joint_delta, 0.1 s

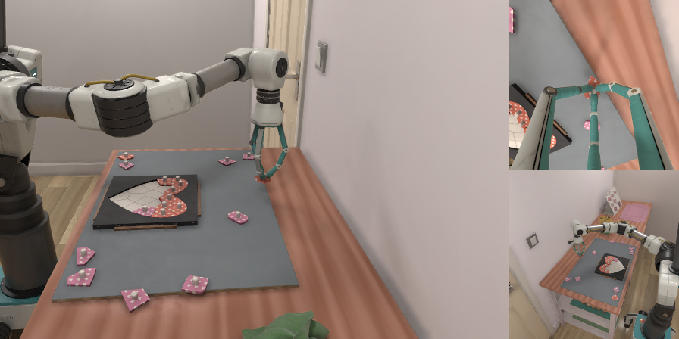R joints 103 32 -82 77 89 -99 106, 745 -202 69, 0 0 -100, 48 -88 1, 7, tips 0 -10 198, 8 5 199, -9 5 199. Torso joints 208. Base. Camera 568 -1173 535, 14 90 -42, 99 -13 4

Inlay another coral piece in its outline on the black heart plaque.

R504603510684537486545493t500508497i488494495m512493495 B500500500
